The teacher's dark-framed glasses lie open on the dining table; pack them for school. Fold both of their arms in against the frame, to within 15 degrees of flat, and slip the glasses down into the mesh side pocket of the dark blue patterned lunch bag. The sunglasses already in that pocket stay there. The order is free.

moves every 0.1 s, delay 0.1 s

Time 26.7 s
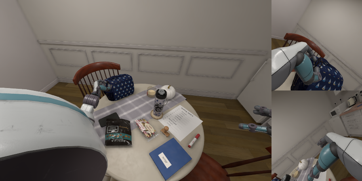C539 R616590316451538578583495555119t521486652i530630654m506630655e611621154 L440636435562530573572515433013t524466634i527420635m508446584e409653268

L499522504
L498521504
L498522504
L498520504
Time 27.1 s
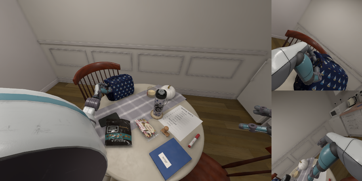C539 R616590316451538578583495555119t521486652i530630654m506630655e611621154 L439644436561530573572515433013t524466634i527420635m508446584e411654268

L499513502
L500504501
hold
hold
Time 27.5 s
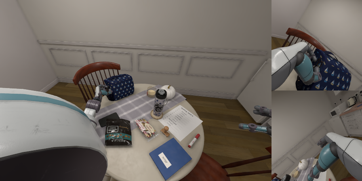C539 R616590316451538578583495555119t521486652i530630654m506630655e611621154 L439649437561530573573515433013t524466634i527420635m508446584e412655268

hold
hold
hold
L501500499t500499499i500502499
L501500498t501500500i500501500
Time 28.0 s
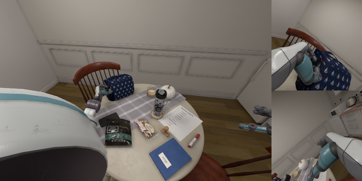C539 R616590316451538578583495555119t521486652i530630654m506630655e611621154 L439649437561530573573515433013t524466634i526420635m508446584e412655268

L502500496t500501500i500499500
L501499495
L501497495t500502500i500498500
L500493494t500503500i500495500m500500503e494498496
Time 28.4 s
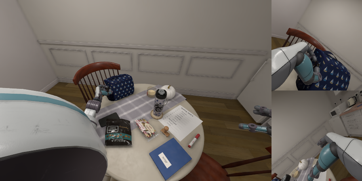C539 R616590316451538578583495555119t521486652i530630654m506630655e611621154 L439649436561530573573515433014t524467634i526420636m508446584e413655267

L497484491498500503500t500506500i499492500m500500506
L493475488495501506500t500509501i499490500m500500507
L490472485493501509500t498510506i497490504m500500505
L491474485492501510500t497510511i497490509m500500503
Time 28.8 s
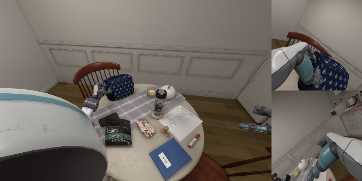C539 R616590316451538578583495555119t521486652i530630654m506630655e611621154 L437640431559538571571516432029t524476635i525409637m508446591e404652265

L493479486490501513500t497510515i497491513
L495482488489501515500t499509513i498493513m500500501
L495486489487501516500t501509508i499490510e461475515
L495488488487501516500t502511504i500493505e461472518
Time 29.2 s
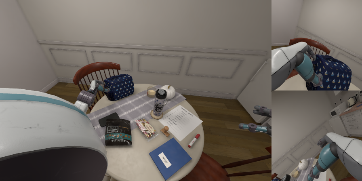C539 R616590316451538578583495555119t521486652i530630654m506630655e611621154 L434634426552556564568519429045t521488651i522398651m508446592e394646267

L495487488487501516500t501510501i500488501
L495488488487501516500t502511500i500488500
L495488489487502517500t502513500i500487500
L495489489487502517500t498511500i500489500
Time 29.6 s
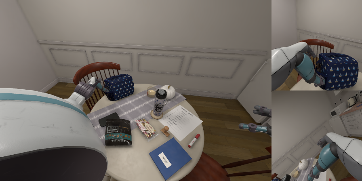C539 R616589316451538578583495555119t521486652i530630654m506630655e611621154 L431630420535579550562521424069t524503653i521380654m508446592e377633276

L496488488487501516500t497511498i500491498e474468529
L496489489487501515500i500494498
L498493493491501510500
L499497498
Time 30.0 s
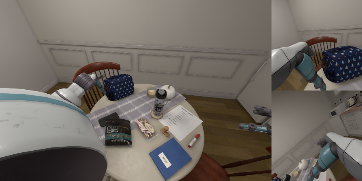C539 R616589315451538578583495555119t521486652i530630654m506630655e611621154 L429626415520591537557520420082t521513652i521375654m508446592e370623284

hold
hold
hold
hold
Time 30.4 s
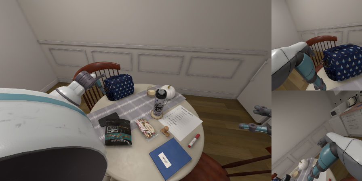C539 R616589315451538578583495555119t521486652i530630654m506630655e611621154 L429626415519591536557519420083t521514651i521375654m508446592e369621286

hold
hold
hold
hold
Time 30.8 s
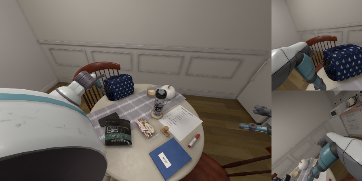C539 R616589315451538578583495555119t521486652i530630654m506630655e611621154 L429626415519591536557519420083t521514651i521375654m508446592e369621286

hold
hold
hold
hold
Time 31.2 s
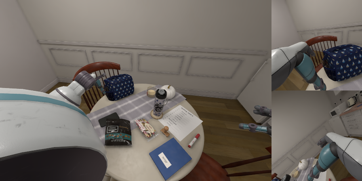C539 R616589315451538578583495555119t521486652i530630654m506630655e611621154 L429626415519591536557519420083t521514651i521375654m508446592e369621286

done
